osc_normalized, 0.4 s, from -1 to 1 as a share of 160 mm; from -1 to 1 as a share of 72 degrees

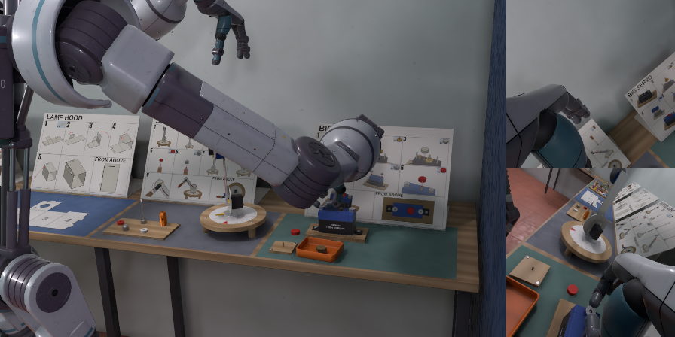R 677 -354 79, -2 -1 -100, -6 100 -1, 2, tips 23 41 133, 27 72 135, 9 54 89. L 638 -94 512, 0 0 -100, -100 0 0, 119, tips 21 14 152, 30 -130 154, 6 -130 154. Base. Camera -726 -1016 704, 80 51 -31, 52 -85 -5

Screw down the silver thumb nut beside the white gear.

[-0.004, -0.017, -0.002, 0.001, 0.003, -0.574, 0.99, 0.000, 0.000, 0.000, 0.000, 0.000, 0.000, 0.000, 0.001, -0.010, 0.000, 0.000, 0.000, 0.000, 0.000, 0.000, -1.00, 0.000, 0.000, 0.000, 0.000, 0.000, 0.000, 0.000, 0.000, 0.000, 0.000, 0.000, 0.000]
